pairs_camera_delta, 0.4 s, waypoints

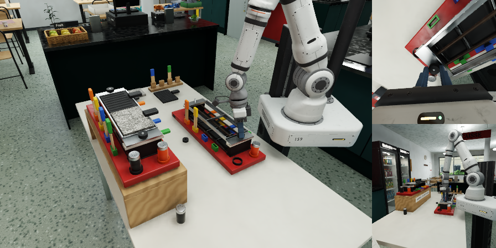R 226 37 1007, 17 90 40, 11 -43 90, 27. Base. Camera 719, 0 -83 -56

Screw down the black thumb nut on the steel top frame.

position x=-1 y=+0 z=+0 rotation rx=+0.8 ry=+2.4 rz=+1.3 grip=-27 | base forward=+0 left=+0 turn_left=+0.0
